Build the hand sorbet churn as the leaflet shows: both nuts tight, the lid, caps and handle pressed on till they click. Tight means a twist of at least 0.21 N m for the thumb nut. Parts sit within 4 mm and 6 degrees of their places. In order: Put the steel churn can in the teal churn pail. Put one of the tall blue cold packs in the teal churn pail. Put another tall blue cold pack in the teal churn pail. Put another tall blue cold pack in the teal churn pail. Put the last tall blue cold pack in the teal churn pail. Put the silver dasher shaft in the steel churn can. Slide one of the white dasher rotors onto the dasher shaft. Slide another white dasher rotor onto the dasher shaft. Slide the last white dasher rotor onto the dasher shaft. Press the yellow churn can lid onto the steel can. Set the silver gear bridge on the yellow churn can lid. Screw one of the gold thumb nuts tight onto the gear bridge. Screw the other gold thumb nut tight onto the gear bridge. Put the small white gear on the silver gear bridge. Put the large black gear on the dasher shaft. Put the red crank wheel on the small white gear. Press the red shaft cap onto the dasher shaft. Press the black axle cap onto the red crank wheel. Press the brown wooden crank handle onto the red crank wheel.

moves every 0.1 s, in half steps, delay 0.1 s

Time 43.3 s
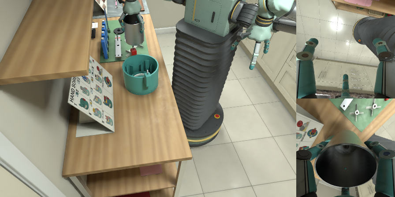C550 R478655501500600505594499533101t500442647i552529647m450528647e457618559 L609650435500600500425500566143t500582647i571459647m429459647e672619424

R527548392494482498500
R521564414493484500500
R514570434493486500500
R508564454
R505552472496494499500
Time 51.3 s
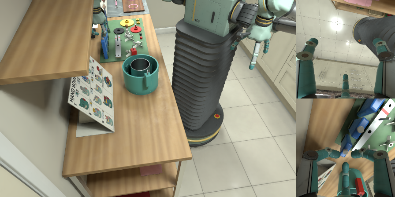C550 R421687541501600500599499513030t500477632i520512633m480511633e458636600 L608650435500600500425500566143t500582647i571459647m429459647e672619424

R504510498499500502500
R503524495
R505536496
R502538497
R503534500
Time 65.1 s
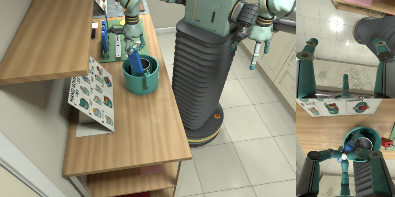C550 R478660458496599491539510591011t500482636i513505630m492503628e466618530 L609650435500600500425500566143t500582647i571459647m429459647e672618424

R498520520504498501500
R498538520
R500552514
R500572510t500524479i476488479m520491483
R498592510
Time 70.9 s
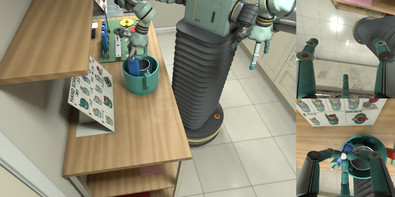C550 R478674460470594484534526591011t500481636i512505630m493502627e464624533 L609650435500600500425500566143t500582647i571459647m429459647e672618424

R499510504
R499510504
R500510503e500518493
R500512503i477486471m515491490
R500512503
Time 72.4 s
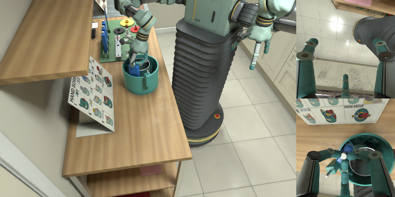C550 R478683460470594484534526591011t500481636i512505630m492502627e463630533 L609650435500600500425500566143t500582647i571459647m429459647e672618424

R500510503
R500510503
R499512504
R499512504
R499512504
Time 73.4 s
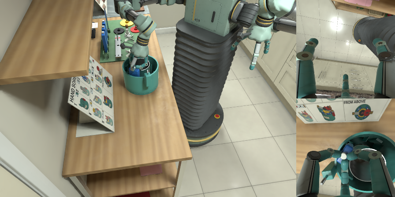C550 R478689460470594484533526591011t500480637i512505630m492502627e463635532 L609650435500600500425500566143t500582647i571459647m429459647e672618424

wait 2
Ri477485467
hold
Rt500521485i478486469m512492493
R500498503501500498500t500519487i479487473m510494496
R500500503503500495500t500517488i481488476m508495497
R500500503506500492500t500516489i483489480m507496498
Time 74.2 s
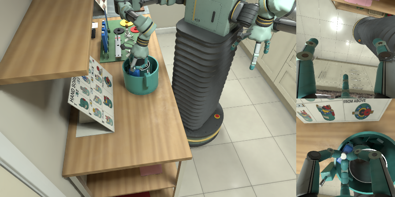C550 R478690460471594484534526591011t500480637i512505630m492501627e463635533 L609650435500600500425500566143t500582647i571459647m429459647e672618424

R500500503506500492500t500516489i484489482m506496498
R500500503504500491500t500515489i485490483
R500502503504500491500t500515490i485490484m505496498
R500502503504500491500i486490485
R499500504504500491500t500514490i486491485m505497498
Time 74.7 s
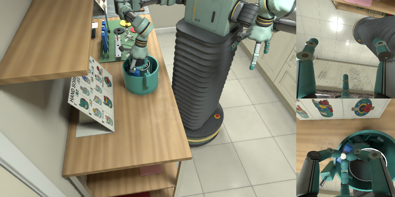C550 R478691460477597488535520591011t500480637i511505629m492501628e463636532 L609650435500600500425500566143t500582647i571459647m429459647e672618424

R502500504504500491500
R499500504504500491500t500514491i487491486
R500500503504500491500
R500500503506500492500m506496496
R500500503507500490500
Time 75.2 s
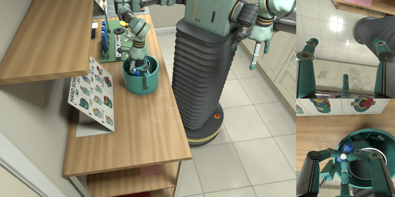C550 R478692460484598491536514592011t500480637i511505629m491502629e463637532 L609650435500600500425500566143t500582647i571459647m429459647e672618424

R501502506506500492500
hold
R501498506502500497500
Rt500513491i488490487
hold
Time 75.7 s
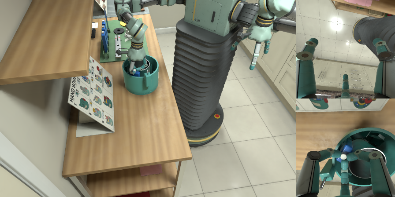C550 R478693461489599494537510592012t500480637i511506629m491502630e463637531 L609650435500600500425500566143t500582647i571459647m429459647e672618424

Rm507495494
R500498503
R500502503
R500506503
R499508504i489489488
R499508504
R500496503
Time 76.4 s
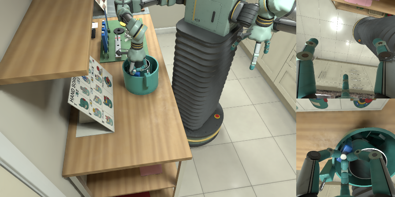C550 R478694460489599494537510592012t500479637i511505629m491502630e463638531 L609650435500600500425500566143t500582647i571459647m429459647e672618424

hold
hold
Rt500514492i490490489m508495493
hold
hold
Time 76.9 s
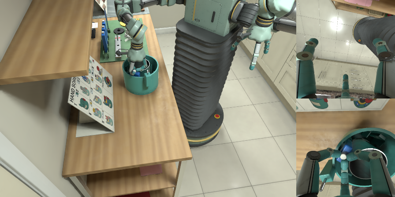C550 R478694460489599495537509593012t500479637i511505629m491502630e463638531 L609650435500600500425500566143t500582647i571459647m429459647e672618424

R501498506t500508496i493493494m505497496
Rt500501499i499499499m501499499
R500500503t500499500i501501500m499501500
R500500503t500497500i502501500m498501500
Rt500496499i503502500m496502500
R500496503t500496499i504502500m496502500
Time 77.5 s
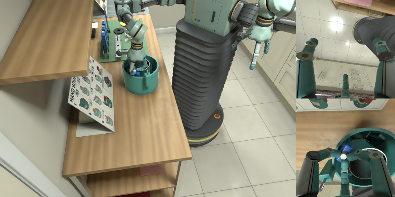C550 R479694460489599495537509593015t500477637i512506629m490502629e463638531 L609650435500600500425500566143t500582647i571459647m429459647e672618424

R500490503500500497500t500497500i503502500
R500482503502500494500
R498480503504500488500t500500499m497502501
R497480505507500483500t500499498i503502501m494504501
R490476515506502485500t500501498i503502502m494505502
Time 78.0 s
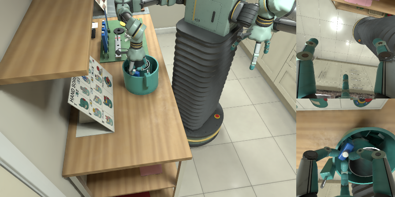C550 R479692460492600496537507593023t500474636i516508629m486504630e463637531 L609650435500600500425500566143t500582647i571459647m429459647e672618424

R483468527505504489500t500502498i503503503m496505502
R470460553502510494500t500503498
R460456575501514498500m499502501
R447458597500520500500i501501501
R439462608500522500500m499501501
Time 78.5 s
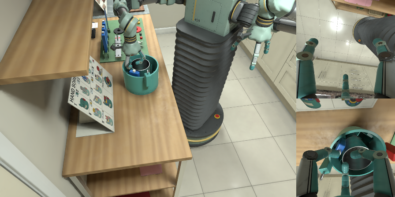C550 R473685469500600499543501590029t500476633i519511632m481510632e459632541 L609650435500600500425500566143t500582647i571459647m429459647e672618424

R435470618501522498500
R433476619501522498500
R433482619500524500500
R433486619500524500500
R433488619500524500500
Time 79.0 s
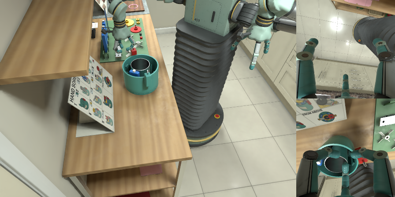C550 R458679494500600499558501582030t500476633i520511633m480511633e454630567 L609650435500600500425500566143t500582647i571459647m429459647e672618424

R435490621501524498500
R433494619502524501500
R433496619502524501500
R433498619502522501500
R435500621500522500500
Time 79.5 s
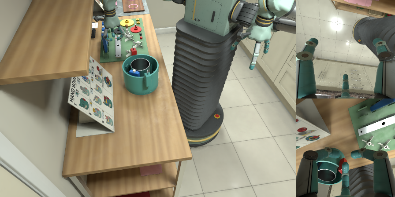C550 R443678519499600499572501570030t500476633i520511633m480511633e455630591 L609650435500600500425500566143t500582647i571459647m429459647e672618424

R436504619500522500500
R435508618500524500500
R436514616502524501500
R439518611502522501500
R447524597502518501500
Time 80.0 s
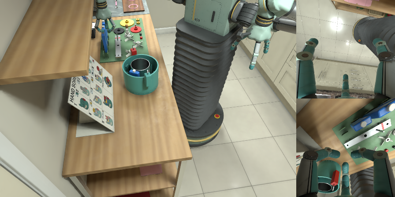C550 R428680545500600499583501556030t500476633i520511633m480511633e461633608 L609650435500600500425500566143t500582647i571459647m429459647e672618424

R457528579500516500500
R469528559500512500500
R478522541500508500500
R489512522502504501500
R498504510
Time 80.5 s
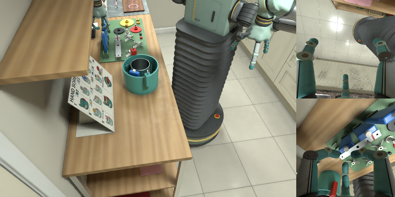C550 R419686559500600499588500548030t500476633i520511633m480511633e463635614 L608650435500600500425500566143t500582647i571459647m429459647e672618424

hold
hold
hold
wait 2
R503496500
R504496498
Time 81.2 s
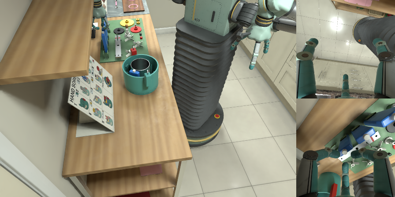C550 R419687560500600500588500547030t500476633i520511633m480511633e463635615 L608650435500600500425500566143t500582647i571459647m429459647e672618424

hold
hold
hold
R504508498
R505522493
R505534493
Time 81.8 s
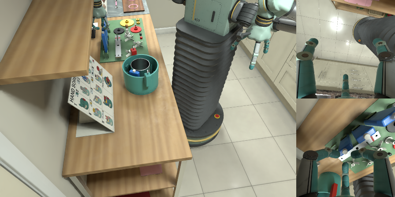C550 R419687559500600500588500547030t500476633i520511633m480511633e463636614 L609650435500600500425500566143t500582647i571459647m429459647e672618424

R503538495
R503534500
R502526501
hold
R502504501
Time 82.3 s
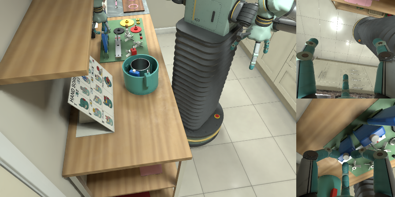C550 R419695559500600500588500547030t500476633i520511633m480511633e463638614 L608650435500600500425500566143t500582647i571459647m429459647e672618424

hold
Rt500506500i496498501m505498500
hold
Ri496498501m502499500
Rt500499499i496498500m499500499
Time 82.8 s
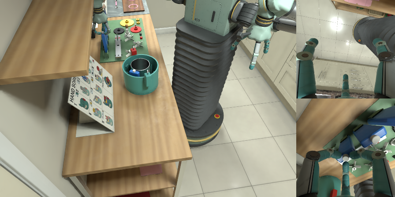C550 R419695559500600500588500547023t500481633i516509632m482511634e463638614 L609650435500600500425500566143t500582647i571459647m429459647e672618424

Rt500499499i496497500
Ri496497500
Ri497498501
R503498500i497498501
Rt500503499i499499499m504498498
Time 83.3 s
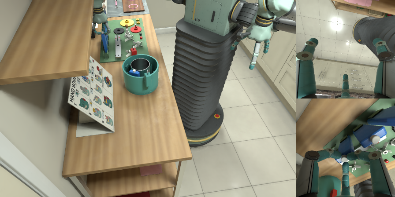C550 R419695559500600500588500547020t500480632i510506631m481511633e463638614 L609650435500600500425500566143t500582647i571459647m429459647e672618424

Rt500507497i494496496m509494495
Rt500511494i490494491m514492491
Rt500511494i489494492m514490491
Rt500510495i492495494m511490492
Rt500508496i495497497m506491495
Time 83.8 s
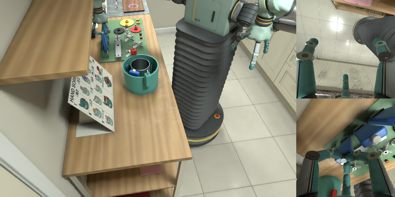C550 R419695558500600500588500547015t500481632i507505630m485513632e463638614 L608650435500600500425500566143t500582647i571459647m429459647e672618424

Rt500508495i496497497m505490495
hold
hold
R502484501
R503466500
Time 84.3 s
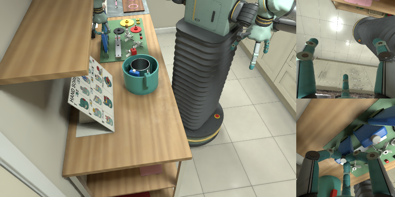C550 R419695559500600500588500547015t500481633i507504630m485512632e463638614 L609650435500600500425500566143t500582647i571459647m429459647e672618424

R503444500i497498497m505489494
R505430496499500502500
R514428490499502504500t500509493m506488493
R526434477498504506500t500511493i496497497m507488492
R541440458498506510500t500512492i495497497m509487491
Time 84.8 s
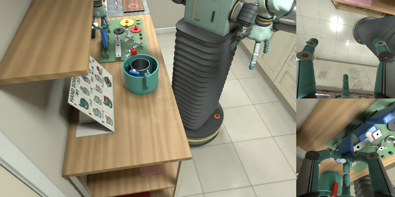C550 R420684558498600499588502547015t500480633i506504629m485511632e463635614 L608650435500600500425500566143t500582647i571459647m429459647e672618424

R554444440497508515500t500512491i494496496
R568446423495512518500i495496496m509486490
R578446413495514518500t500513491
R583446407494514515500
R582446404494514513500
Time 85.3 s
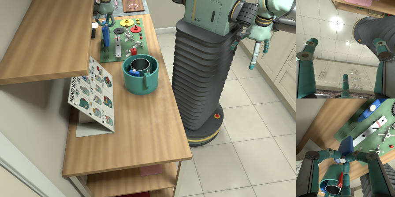C550 R435671541485599496591515539015t500480633i506504629m484511632e461632609 L609650435500600500425500566143t500582647i571459647m429459647e672618424

R581446403493514510500i496497497m509486490
R578446403493514507500
R578448403495514504500
R579448401493514503500
R581450403494516501500t500513490i496497498m509485490
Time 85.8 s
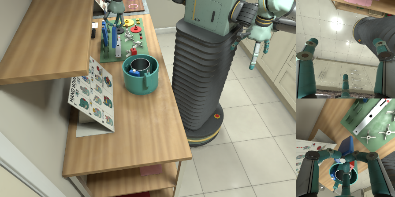C550 R452660520479598494594522528015t500480633i506504629m484511632e456625589 L609650435500600500425500566143t500582647i571459647m429459647e672618424

R583452402494516498500
R585458403495516497500e501458381
R585462403496516495500i497498498m509485490e508458381
R588468406497516493500e515460381
R591476405497516490500
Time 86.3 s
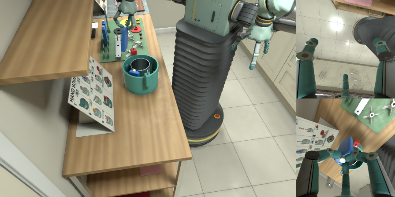C550 R468653500480598493596521516015t500480633i506503630m484510632e456618569 L609650435500600500425500566143t500582647i571459647m429459647e672618424

R594486407498516486500t500514489i498498499
R596498411499518484500
R596510416500518483500
R593520423501518484500
R580528434500514486500
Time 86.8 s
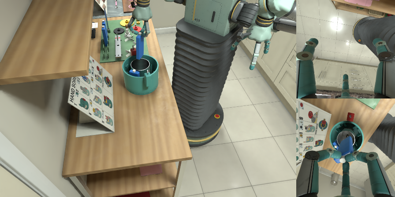C550 R489652480489599495599511503015t500480633i506504630m484511632e461615543 L609650435500600500425500566143t500582647i571459647m429459647e672618424

R566534448501512488500
R547532464500508490500i499498500
R532528479500506493500
R517516490
hold
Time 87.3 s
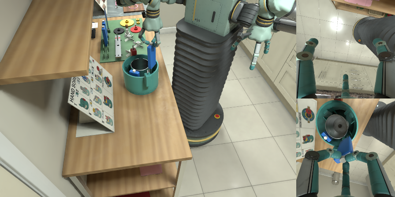C550 R502659470497600497600503496015t500480633i506504631m484511632e467623527 L609650435500600500425500566143t500582647i571459647m429459647e672618424

hold
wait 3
R498496506
R497498508
hold
Rt500514488i500499500m509485490
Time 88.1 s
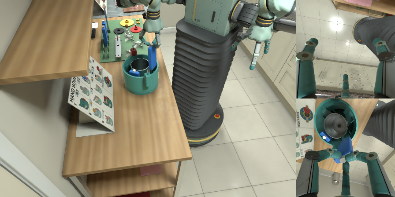C550 R502660470497600497600503496015t500480633i506504631m484511632e467624527 L609650435500600500425500566143t500582647i571459647m429459647e672618424

hold
hold
R499498504500498500500
R501502506500494500500
R501504506499490502500
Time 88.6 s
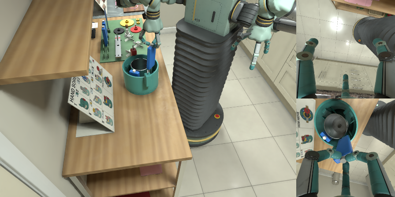C550 R502660470497600497600503496015t500481632i506504631m482511633e467624527 L609650435500600500425500566143t500582647i571459647m429459647e672618424

R501506506497490500500
R501506506497490500500t500511492m513485487
R501508506497492500500
R501520506t500509494i501500501m517487485
R499534504
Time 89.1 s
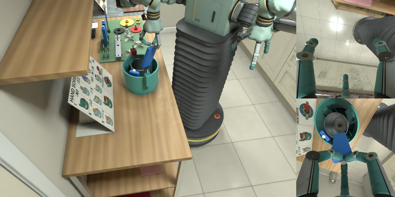C550 R502661471497600495600503503014t500484628i505503629m477508635e466625528 L609650435500600500425500566143t500582647i571459647m429459647e672618424

R498544506
R497550505503500500500t500505500i495496496m521494488
R493548507
Rt500503502i498497500
hold
